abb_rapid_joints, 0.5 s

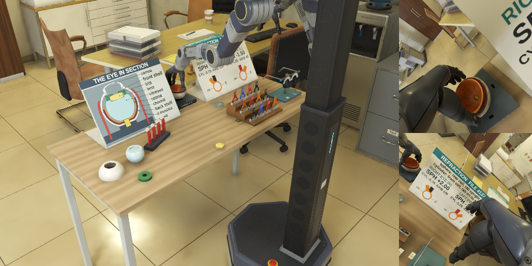R joints 95 23 -56 129 41 -103 -12, 349 -349 348, 0 0 -100, 100 0 0, 96, tips 15 -12 123, 21 106 124, 4 106 125, -13 107 122, -28 104 102. L joints -20 47 0 24 -8 -36 8, 652 9 91, -2 5 -100, -96 27 3, 91, tips 15 6 124, 21 -100 125, 4 -100 125, -12 -100 122, -27 -100 104. Torso joints 779. Base. Camera -599 1264 891, 56 -64 -52, -76 -65 -2
T_ROB_R: MoveAbsJ [95.3,23.2,-56.5,129.3,40.8,-102.8,-11.9], vmax, fine, tool0;
T_ROB_R: g_MoveTo 96.0;
T_ROB_R: Set_thumb [14.9,-12.0,123.1];
T_ROB_R: Set_index [21.1,105.6,124.2];
T_ROB_R: Set_middle [3.9,106.3,125.3];
T_ROB_R: Set_ring [-12.5,106.7,121.6];
T_ROB_R: Set_little [-28.2,104.4,102.2];
T_ROB_L: MoveAbsJ [-19.6,46.9,0.0,24.4,-7.8,-36.2,8.1], vmax, fine, tool0;
T_ROB_L: g_MoveTo 91.1;
T_ROB_L: Set_thumb [14.9,6.1,124.4];
T_ROB_L: Set_index [21.0,-99.9,124.9];
T_ROB_L: Set_middle [3.7,-100.1,125.1];
T_ROB_L: Set_ring [-12.5,-100.2,121.6];
T_ROB_L: Set_little [-27.5,-100.5,104.4];
Set_torso [779.3];
Set_base [0.0,0.0,0.0];

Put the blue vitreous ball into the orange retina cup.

T_ROB_R: MoveAbsJ [95.4,23.2,-56.5,129.4,40.8,-102.9,-11.9], vmax, fine, tool0;
T_ROB_L: MoveAbsJ [-21.2,37.9,0.4,46.5,-9.2,-49.5,11.4], vmax, fine, tool0;
T_ROB_L: g_MoveTo 91.2;
T_ROB_L: Set_thumb [15.0,5.1,124.4];
T_ROB_L: Set_index [21.0,-100.8,124.9];
T_ROB_L: Set_middle [3.7,-100.5,125.1];
T_ROB_L: Set_ring [-12.4,-100.4,121.6];
T_ROB_L: Set_little [-27.3,-100.4,104.4];
Set_base [-0.2,0.2,0.0];
